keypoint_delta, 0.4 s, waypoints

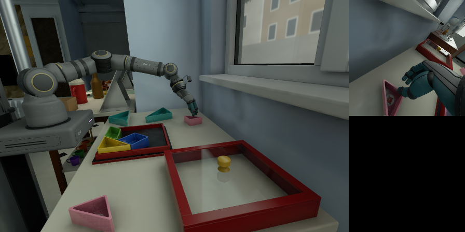R 75 223 771, 24 95 17, 35 8 -93, 17, tips 13 24 104, 18 54 105, 3 54 105. Base. Camera 1089, -2 29 96, 100 5 0

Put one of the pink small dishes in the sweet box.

R504519501500498508505499500t500499501i501499500m500500500 B500500500
